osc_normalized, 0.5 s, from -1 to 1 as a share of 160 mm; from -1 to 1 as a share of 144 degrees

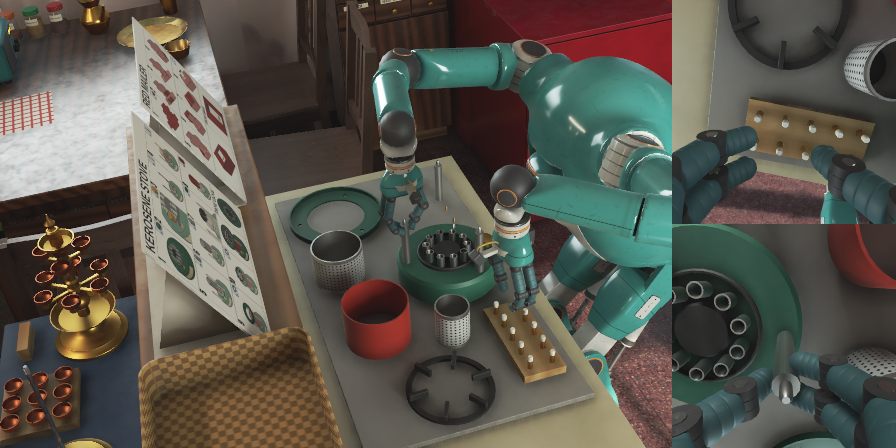R 501 67 171, 0 0 -100, 99 14 0, 7, tips 0 -14 146, 12 12 146, -12 9 146. L 400 370 200, -1 0 -100, 14 -99 0, 35, tips 0 27 145, 12 -26 146, -12 -26 147. Base. Camera 893 1425 1245, -14 -79 -60, -96 26 -11

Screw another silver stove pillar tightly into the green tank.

[-0.010, 0.009, 0.000, 0.003, -0.001, -0.423, 1.00, 0.000, 0.000, 0.000, 0.000, 0.000, 0.000, 0.000, 0.000, 0.000, 0.000, 0.000, 0.000, 0.000, 0.000, 0.000, 0.44, 0.000, 0.000, 0.000, 0.000, 0.000, 0.000, 0.000, 0.000, 0.000, 0.000, 0.000, 0.000]
